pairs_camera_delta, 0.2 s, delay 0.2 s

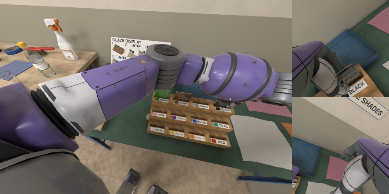R 456 -133 106, 0 61 79, 47 -70 54, 96, tips 15 -12 123, 21 106 124, 4 106 125, -13 107 122. L 381 19 450, 5 59 80, -30 78 -55, 33, tips 14 -23 125, 21 -70 125, 4 -71 126, -12 -71 121. Base. Head 28 52. Camera 543, 0 -62 -79

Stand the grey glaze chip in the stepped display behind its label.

R: position x=+0 y=+0 z=+0 | L: position x=-6 y=-25 z=-30 rotation rx=+0.0 ry=+0.4 rz=+0.4 grip=+1 thumb thumb_x=+0 thumb_y=-1 thumb_z=+0 index index_x=+0 index_y=-1 index_z=+1 middle middle_x=+0 middle_y=+0 middle_z=+0 ring ring_x=+0 ring_y=+0 ring_z=+0 | base forward=+0 left=+0 turn_left=+0.0 | head pan=-0.1 tilt=+0.0
